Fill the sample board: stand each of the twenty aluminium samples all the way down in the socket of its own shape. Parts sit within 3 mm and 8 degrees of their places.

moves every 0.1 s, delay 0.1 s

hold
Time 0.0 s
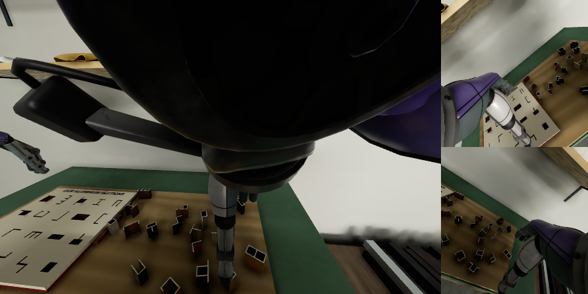C520 R504540289500600500520500598096t515488623i521606624m504606625r487607622e574495270 L397537309500600500480500402096t515512623i521394624m504394625r487393622e373540235 E511520

E505500
E515500
E521500
E518500
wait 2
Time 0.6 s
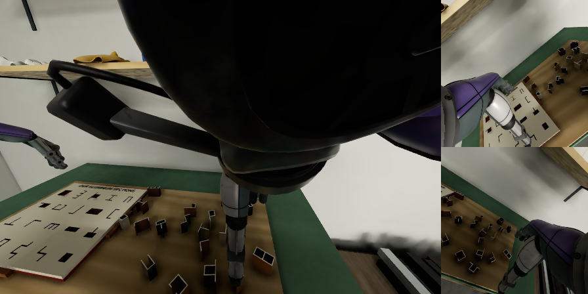C520 R508540288500600500527500596096t515488623i521606624m504606625r487607622e577495265 L403537316500600500473500404096t515512623i521394624m504394625r487393622e374540244 E515520

hold
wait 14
Li499500500m500508500r500502501
Li497500500m500530494r500525500
Li495500500m501552474r501555484
Li495500500m502550454r502558458
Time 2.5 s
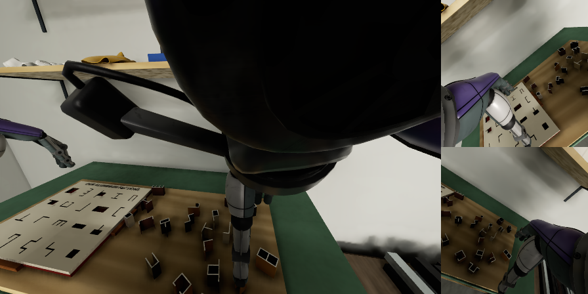C520 R508540288500600500528500596096t515488623i521606624m504606625r487607622e577495264 L403537316500600500472500404092t515512623i519394624m504416622r487411623e374540245 E516520

Lm502528458r502536447
Lr501510466
Lr501501485
Lr501500495
hold
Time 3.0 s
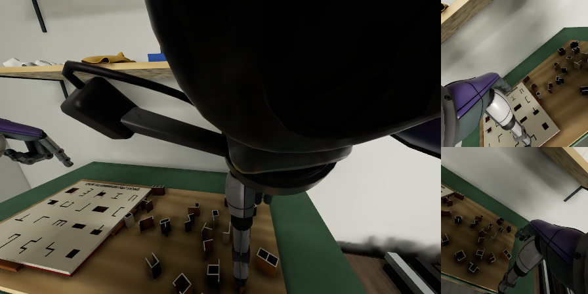C520 R508540288500600500528500596096t515488623i521606624m504606625r487607622e577495264 L403537316500600500472500404072t515512623i515395624m506456575r490459568e374540245 E516520

hold
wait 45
R507500505
R515499511
R526496514500501500500
R534494513
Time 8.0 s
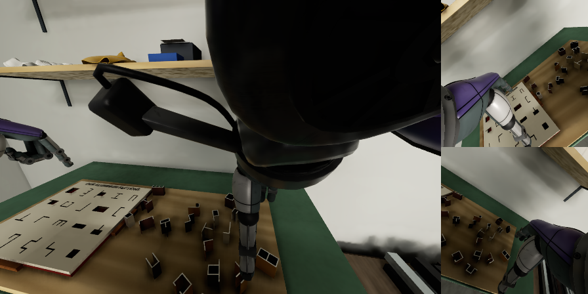C520 R512539291500600500528500596096t515488623i521606624m504606625r487607622e582498262 L403537316500600500472500404072t515512623i515395624m506456575r490459566e374540245 E516520

R541491509500502500500
R544489505500503500500
R545488500500504500500
R544488497500504500500
R544486494500504499500e528506469
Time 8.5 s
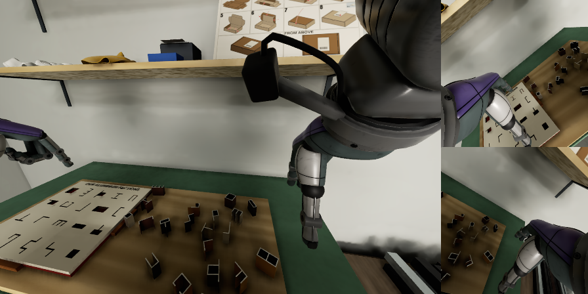C520 R534534294499600500532500595096t515488623i521606624m504606625r487607622e599503251 L403537316500600500472500404072t515512623i515395624m506456575r490459566e374540245 E516520

R544486491500504499500e524505468
R542486489500505500500e523507468
R542486488500505500500e520508469
R541486487500505500500
R541486486500505499500
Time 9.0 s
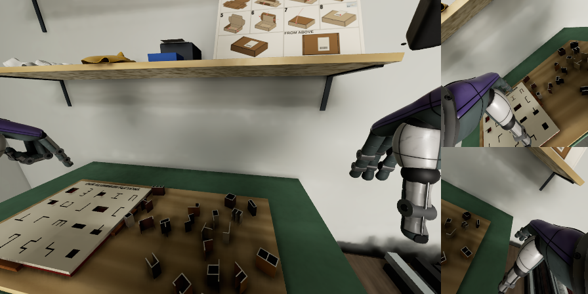C520 R556527289500600500540500592096t515488623i521606624m504606625r487607622e611507234 L403537316500600500472500404072t515512623i515395624m506456575r490459566e374540245 E516520

R542486484500505499500
R541486482500505500500
R540486481500505500500
R539487481500504500500
R538487480500504499500e507508472
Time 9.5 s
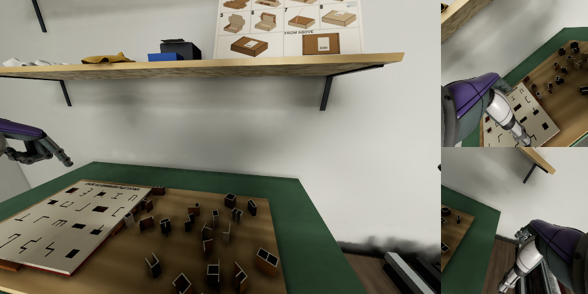C520 R577520280499600500547500588096t515488623i521606624m504606625r487607622e617513219 L403537316500600500472500404072t515512623i515395624m506456575r490459566e374540245 E516520

R538487479e506508472
R536487477500502499500e504506471
R534488477500502500500e503506472
R526491481e501503477
R519494487e500502483
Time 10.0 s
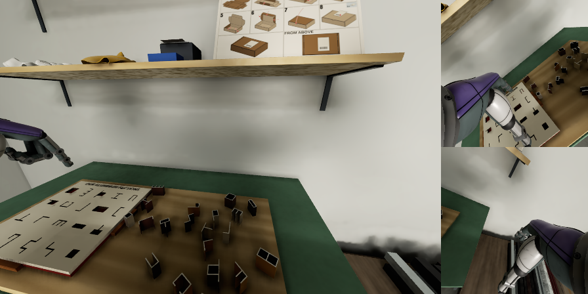C520 R595514269500600501551500586096t515488623i521606624m504606625r487607622e619517205 L403537316500600500472500404072t515512623i515395624m506456575r490459566e374540245 E516520

R510497493
hold
hold
hold
E502504
E513523
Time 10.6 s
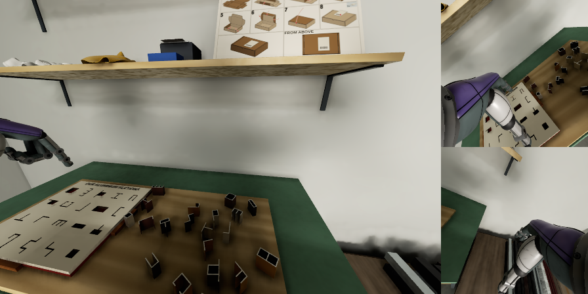C520 R599512266500600500551500586096t515488623i521606624m504606625r487607622e619517203 L403537316500600500472500404072t515512623i515395624m506456575r490459566e374540245 E516520

E528551
E541574
E542576
E531556
hold
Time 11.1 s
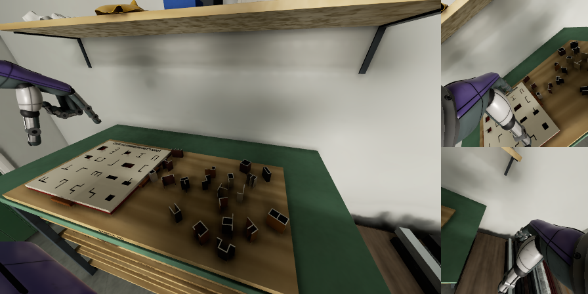C536 R604506253500600500564500577096t515488623i521606624m504606625r487607622e614510187 L418531332500600500458500409072t515512623i515395624m506456575r490459566e378534266 E525536

hold
hold
hold
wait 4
L499501500
L499502501500500499500
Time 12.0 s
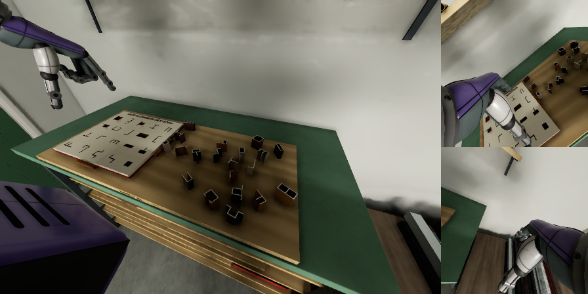C540 R605505249500600500567500574096t515488623i521606624m504606625r487607622e612509183 L422530336500600500454500411072t515512623i515395624m506456575r490459566e380533272 E527540

L498504501499499498500
L497505502499499497500
L496506502498499497500e500506498
L495508503498499496500e501509500
L495510503498498496500e501510500
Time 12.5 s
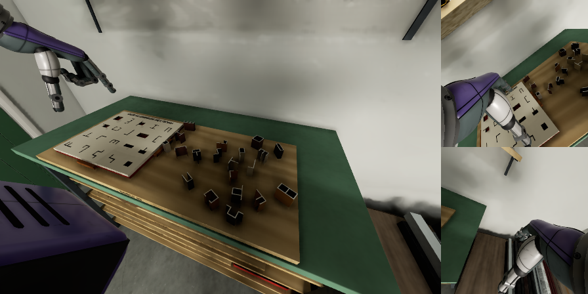C540 R605505249500600500567500574096t515488623i521606624m504606625r487607622e612509183 L421532337504600498456500410072t515512623i515395624m506456575r490459566e379535271 E527540

L495512504498498495500e500511497
L495514505498498494500e501514498
L496516505497499493500e501516497
L497519506497499492500e502517498
L499521507496499491500e503518500
